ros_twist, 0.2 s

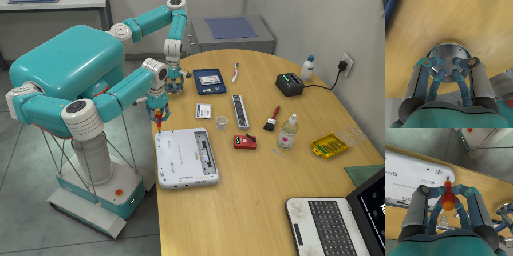R 439 -21 878, 0 3 -100, -10 99 3, 17, tips 0 -16 121, 14 0 122, 0 14 122, -16 0 122. L 332 292 775, 0 0 -100, 58 -82 0, 22, tips 0 18 123, 18 0 123, 0 -18 123, -18 0 123. Base. Camera 921 -764 1674, -30 65 -69, 90 44 3

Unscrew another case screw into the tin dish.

right_twist: {linear: {x: 0.002, y: 0.005, z: -0.002}, angular: {x: 0.00, y: 0.06, z: -2.16}}
right_gripper: {position: 0.002}
right_thumb: {thumb_x: 0.000, thumb_y: 0.000, thumb_z: 0.000}
right_index: {index_x: 0.000, index_y: 0.000, index_z: 0.000}
right_middle: {middle_x: 0.000, middle_y: 0.000, middle_z: 0.000}
right_ring: {ring_x: 0.000, ring_y: 0.000, ring_z: 0.000}
left_twist: {linear: {x: 0.000, y: 0.000, z: 0.000}, angular: {x: 0.00, y: 0.00, z: 0.00}}
left_gripper: {position: 0.022}
left_thumb: {thumb_x: 0.000, thumb_y: 0.000, thumb_z: 0.000}
left_index: {index_x: 0.000, index_y: 0.000, index_z: 0.000}
left_middle: {middle_x: 0.000, middle_y: 0.000, middle_z: 0.000}
left_ring: {ring_x: 0.000, ring_y: 0.000, ring_z: 0.000}
cmd_vel: {linear: {x: 0.000, y: 0.000}, angular: {z: 0.00}}
